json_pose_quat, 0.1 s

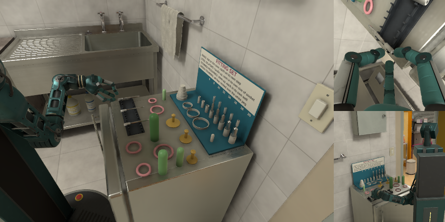R 134 467 53, 60 40 -70, -58 -39 -72, 21, tips 0 -19 152, 16 9 153, -16 9 153. Base. Camera 600 -256 588, -19 77 -61, 97 25 2
{"arm": {"position": [0.134, 0.467, 0.053], "rotation": [0.344, -0.812, 0.434, -0.183], "gripper": 0.021, "thumb": [0.000, -0.019, 0.152], "index": [0.016, 0.009, 0.153], "middle": [-0.016, 0.009, 0.153]}, "base": [0.000, 0.000, 0.000]}

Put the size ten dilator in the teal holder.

{"arm": {"position": [0.147, 0.475, 0.040], "rotation": [0.338, -0.815, 0.435, -0.181], "thumb": [0.000, -0.018, 0.152]}}
